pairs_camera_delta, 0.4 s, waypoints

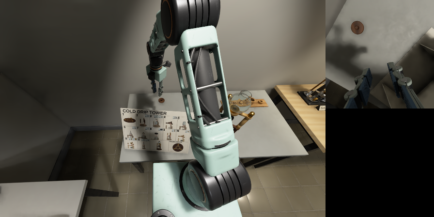R -34 -108 803, 0 59 81, 78 50 -37, 36. Base. Camera 1575, 0 -58 -82

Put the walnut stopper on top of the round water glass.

position x=+17 y=+0 z=+164 rotation rx=+0.6 ry=-0.1 rz=+0.1 | base forward=+0 left=+0 turn_left=+0.0
